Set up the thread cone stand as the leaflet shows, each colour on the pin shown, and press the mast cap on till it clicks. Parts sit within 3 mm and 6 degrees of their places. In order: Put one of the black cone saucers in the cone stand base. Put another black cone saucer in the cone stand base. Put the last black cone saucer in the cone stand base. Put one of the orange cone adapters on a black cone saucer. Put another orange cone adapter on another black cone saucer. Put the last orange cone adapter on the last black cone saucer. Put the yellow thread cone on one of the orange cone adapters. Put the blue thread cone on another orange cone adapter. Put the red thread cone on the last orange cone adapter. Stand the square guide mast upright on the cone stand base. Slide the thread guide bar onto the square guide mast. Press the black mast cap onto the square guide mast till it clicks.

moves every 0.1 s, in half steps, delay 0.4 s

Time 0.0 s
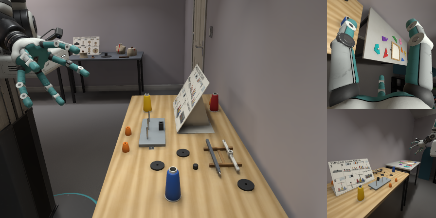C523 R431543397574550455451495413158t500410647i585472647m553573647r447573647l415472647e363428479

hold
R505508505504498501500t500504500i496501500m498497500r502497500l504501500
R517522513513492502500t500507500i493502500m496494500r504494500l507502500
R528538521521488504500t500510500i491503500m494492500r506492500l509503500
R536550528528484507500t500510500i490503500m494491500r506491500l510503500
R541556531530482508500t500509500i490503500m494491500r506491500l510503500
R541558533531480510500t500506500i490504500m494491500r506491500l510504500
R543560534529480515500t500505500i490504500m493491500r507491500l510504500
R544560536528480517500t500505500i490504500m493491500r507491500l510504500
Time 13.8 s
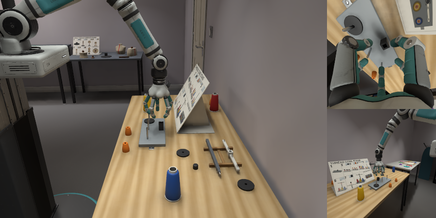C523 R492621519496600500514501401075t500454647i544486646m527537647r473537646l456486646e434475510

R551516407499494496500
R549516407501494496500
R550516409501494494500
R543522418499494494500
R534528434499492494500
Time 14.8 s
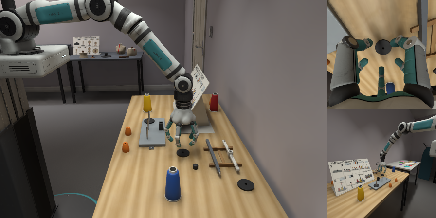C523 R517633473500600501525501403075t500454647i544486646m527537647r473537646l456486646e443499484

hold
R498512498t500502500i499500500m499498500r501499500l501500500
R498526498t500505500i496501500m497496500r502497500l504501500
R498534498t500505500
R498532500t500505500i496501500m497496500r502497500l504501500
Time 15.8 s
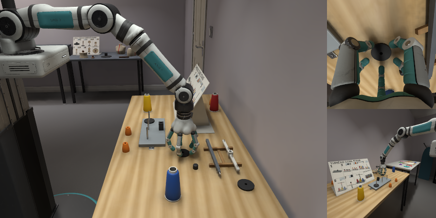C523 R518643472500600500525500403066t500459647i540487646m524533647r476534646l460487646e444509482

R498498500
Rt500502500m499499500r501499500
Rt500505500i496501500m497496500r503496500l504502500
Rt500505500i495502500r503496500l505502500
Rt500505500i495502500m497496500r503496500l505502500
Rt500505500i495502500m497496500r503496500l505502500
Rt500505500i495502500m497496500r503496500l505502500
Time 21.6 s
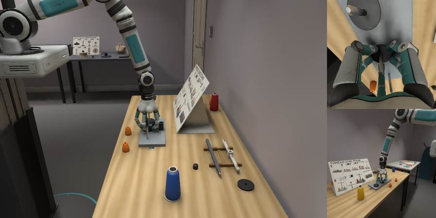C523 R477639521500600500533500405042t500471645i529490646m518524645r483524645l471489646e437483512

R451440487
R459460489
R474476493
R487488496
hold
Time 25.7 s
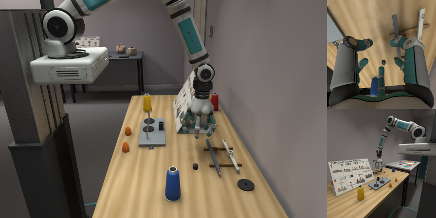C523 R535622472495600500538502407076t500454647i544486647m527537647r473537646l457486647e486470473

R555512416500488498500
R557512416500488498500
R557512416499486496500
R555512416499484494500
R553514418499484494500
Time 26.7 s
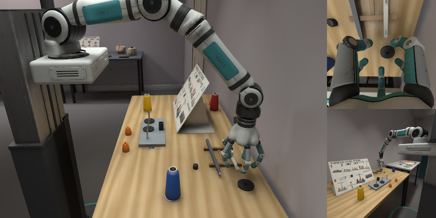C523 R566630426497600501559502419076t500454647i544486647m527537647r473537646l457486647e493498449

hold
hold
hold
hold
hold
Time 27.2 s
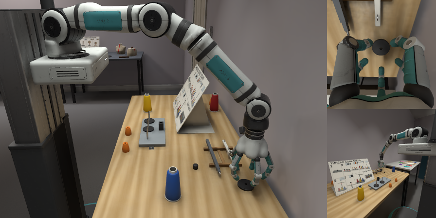C523 R570635420500600501562500422076t500454647i544486647m527537647r473537646l457486647e494510445

hold
R498498502
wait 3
R496510501t500505500i496501500m498497500r502497500l504501500
R496524501t500506500i495501500m497496500r503496500l505502500
R498532500l505502500
R498532500498502500500i499500500m499499500r501499500l501501500
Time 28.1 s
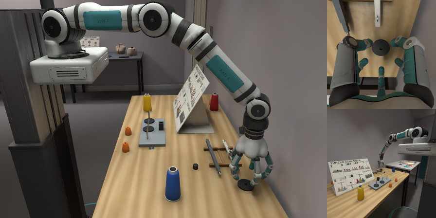C523 R570635420500600500562500422076t500454647i544486647m527537647r473537646l457486647e494509445

R498528500t500505499i494502499m496495499r504495499l506502499
R498522500500500500500t500501500i498501500m499498500r501498500l501500500
R498510500m499499500l501500500
Rt500498500
hold
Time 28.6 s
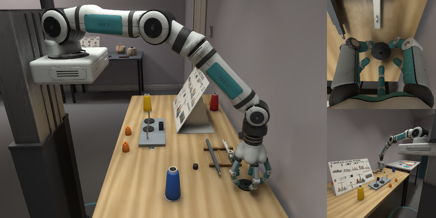C523 R570642420500600500562500421066t500460647i539487647m525534646r475534646l461487647e494516445

hold
Rt500502500i498501500m499499500r501499500l502501500
Rt500505500i495502500m498497500r503497500l505502500
Rt500505500
Rt500505500i495501500m498497500r503497500l505501500
Rt500505500i495501500m498497500r503496500l505501500
Rt500505500i499500500m498497500l501500500
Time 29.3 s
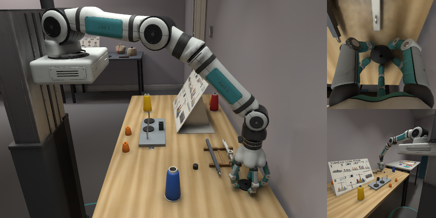C523 R570645420500600500562500421062t500461647i537488647m523532646r477531646l463488647e494519445

Rt500500499m497497500r502496500
Rt500503499i495501498m499498499r501498499l505501498
Rt500506497i490503496m496494497r504494497l510503496
R496500501t500507498
R496496501
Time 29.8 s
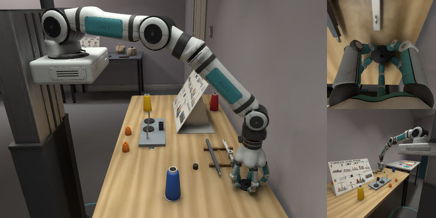C523 R570645420500600500562500421051t500467647i533489647m520528647r480527647l467489647e494519445

R494480501i493502498m497496499r503496498
R493458505t500502499i492503497m496495498r504495498l508503497
R477440519500504502500t500503499i491503497m496494498r505494498l509503497
R458440535501508504500t500504498i490504496m495493497r505493497l510504496
R439454551501510506500
R424470562502510508500
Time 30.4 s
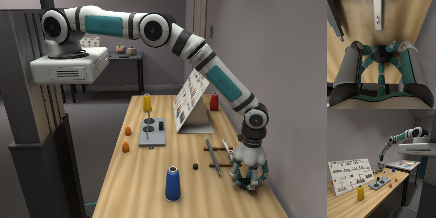C523 R570643420500600500562500421043t500473645i529490646m518525645r482524645l471490645e494517445

R417480567501512506500
R415482567501512506500
R415484567501510504500
R417484567501510504500
R415484567501510504500
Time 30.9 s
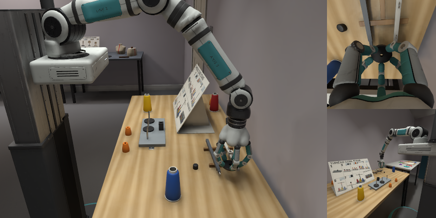C523 R555630433496600501555503417042t500473645i529491646m518525645r482524646l471490646e493494449

R415484567498508502500
R417482567498506500500
R417482567500506500500
R415484567500506500500
R415484567
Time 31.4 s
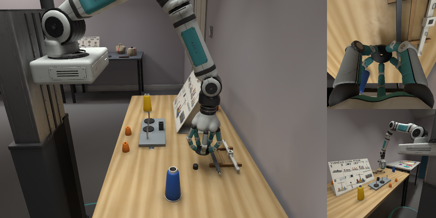C523 R533626451493600501547504412042t500473645i529491646m518525645r482524646l471490646e488476458

R415484567
R415484565500500500500
R417484565500498498500
R417484565499496496500
R415484565501494496500
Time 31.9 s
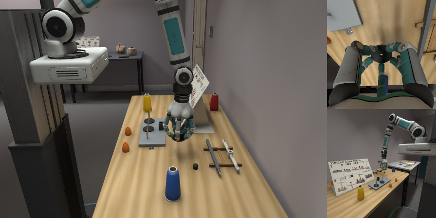C523 R510622470494600500543503410042t500473645i529490646m518525645r482524646l471490646e482464470

R417484565501492496500
R426494557501490496500
R438504547501490496500
R462514526502494498500i489504496l510504496
R485520509r505494497
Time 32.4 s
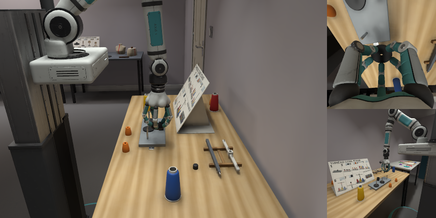C523 R488618489497600499546500411042t500473645i529491646m518525645r482524645l471490646e475456484

R496514501
Rl510505496
Ri489504495
R498498498
hold
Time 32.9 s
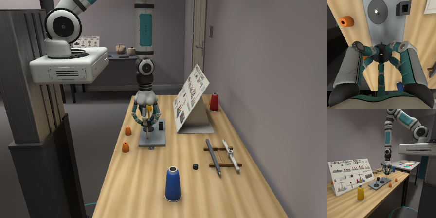C523 R478621498499600500551500414038t500477643i529490646m518524645r482523645l471489646e472456496

hold
hold
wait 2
R497498496
R497500494
hold
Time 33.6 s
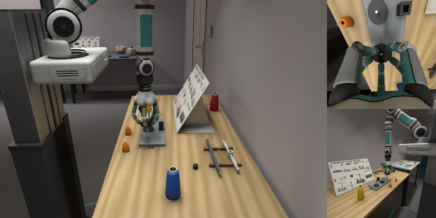C523 R477621498499600500551500414038t500477643i529490646m518524645r482523645l471489646e473457496

hold
R500498498
hold
hold
hold
hold
R499498496
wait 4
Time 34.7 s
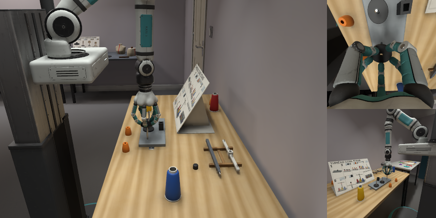C523 R477621497499600500551500414038t500477643i529490646m518524645r482523645l471489646e473457496

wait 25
R499504496504500499500
R499508496506500501500
R500514498
R498522498502500502500
R498536498
R498548498502500500500
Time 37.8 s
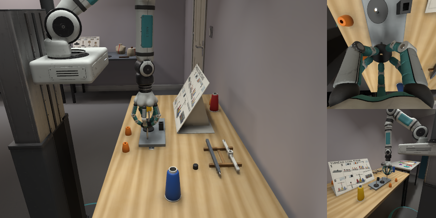C523 R478622497500600501551501414038t500477643i529490646m518524645r482523645l471489646e474457495

R500554498
R498552498
R498540498
R498524498
R498512498
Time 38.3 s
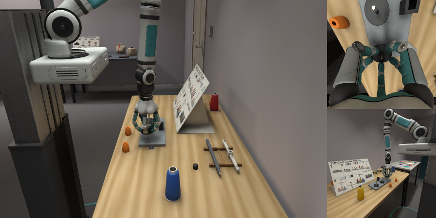C523 R478632497499600503551503414038t500477643i529490646m517524645r483522645l471489646e480466495

hold
hold
hold
hold
hold
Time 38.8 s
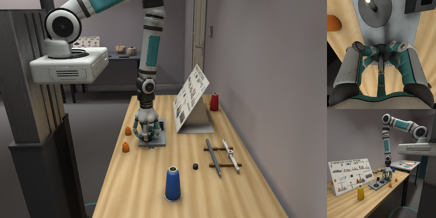C523 R478640497499600503551503414038t500477643i529490646m517524645r483522645l471489646e486475497

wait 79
R500494498t500496501i494502497m498498498r502498498l506503497
R500478498t500489503i502500500m503504501r497505501l498501500
R498460498t500485503i508498500m506508501r494509501l492499500
R496442499t500487503i510497501m506509502r493510502l491498501
R498432498r495507501
R499442496i504499501m502503501r498503501
R497458496t500499500i501500500
R498468498
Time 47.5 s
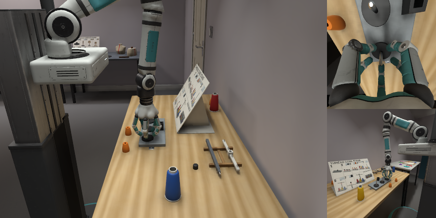C523 R478634497499600503551503414053t500465646i532489646m520528646r480528646l468489646e483471496

R498470498
R498472498
R497478496
R500488498
hold
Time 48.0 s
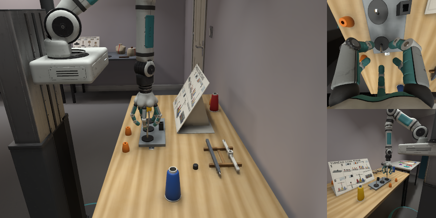C523 R478621497499600503551503414064t500460647i538488647m523532647r476532647l462488647e474457493

hold
hold
R498498498500500500500 B500501500
B501506500
B504516500
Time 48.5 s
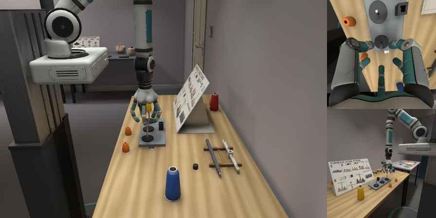C523 R478617497499600503551503414064t500460647i538488647m523532647r476532647l462488647e470453492

B506528500
B508539500
B510548500
B512554499
B513559499
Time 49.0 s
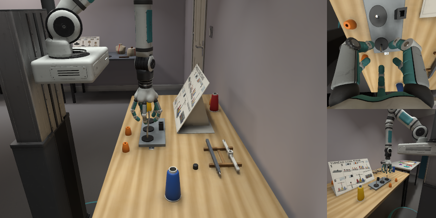C523 R478617501500600503551503414064t500460647i538488647m523532647r476532647l462488647e471453496

B514563500
B514565500
B514564500
B513562500
B512557500
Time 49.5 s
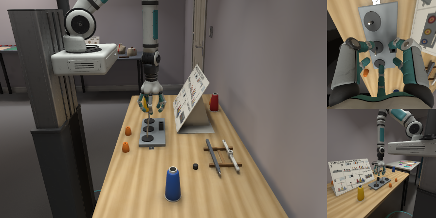C523 R483617530499600503551503414064t500460647i538488647m523532647r476532647l462488647e476453522

B511551499
B509543499
B507533500
B505522500
B503511500
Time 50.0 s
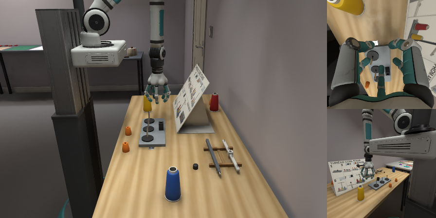C523 R489617561499600503551503414064t500460647i538488647m523532647r476532647l462488647e482453556

hold
hold
hold
hold
hold
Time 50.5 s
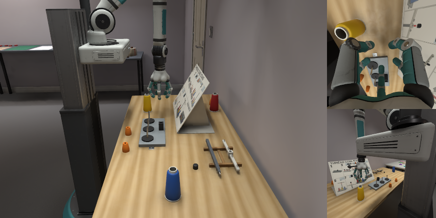C523 R492617577499600503551503414064t500460647i538488647m523532647r476532647l462488647e485453571

hold
hold
R498494498t500501500i499500500m500499500l501500500
R498476498495496497500t500504500i496501500m498496500r503497500l504501500
R498456500491490496500t500508500i493502500m497495500r505494500l505502500
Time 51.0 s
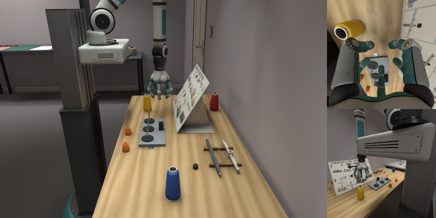C523 R492617576499600503551503414064t500460647i538488647m523532647r476532647l462488647e485453572

R498458502493492495500t500505500i495502500m497496500r503496500l505502500
R500470502t500505500i495502500m496496500r503495500l505502500
R502476502t500504500i495502500m497496500r503496500l505502500
R503476504t500503499i496501499m498497499r502497499l504501499
R503476504t500506498i492503497m495493497r505493497l508502497
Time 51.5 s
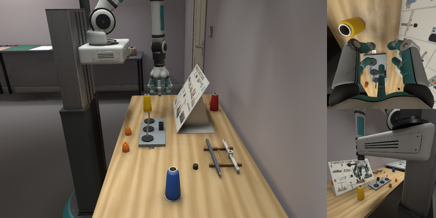C523 R492611577502600499555498416055t500465647i534489647m521529647r479529647l466489647e480449572

R503476504500498502500t500501500i499500500m499499500r501499500l501500500
R509470513502498502500t500503500i496501499m497496499r503496499l504501499
R520462529508500498500t500498501i502499501m501502501r499502501l498500501
R528458539510500498500i502499501m501501501l499500501
R539460553510496498500
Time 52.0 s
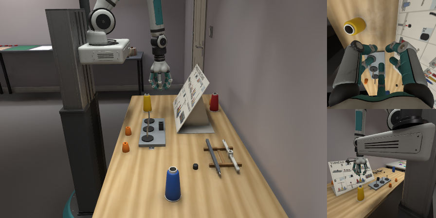C523 R493605578502600498555497416040t500472646i526492645m517523645r484523645l473491645e472443571

R553466571509492496500r499501501
R559472582507492493500
R561476584507492493500
R561476582507494493500
R561474580507494493500
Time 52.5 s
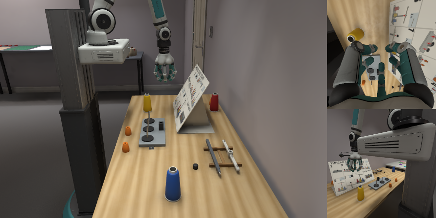C523 R501595589504600505557502418042t500470646i528491646m517524647r483523646l472491647e465438570

R561474582507496493500
R561474582507496493500
R559474582507496493500
R559474582507498495500
R561474582507500495500
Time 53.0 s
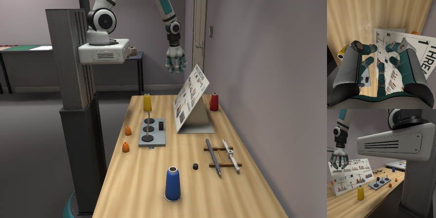C523 R519589612510599510562502422043t500470646i528491647m517524647r483524647l472491647e465440576

R563476581507500493500
R568484576505502493500
R575494569504506497500
R580516543502512502500
R584538514499518504500
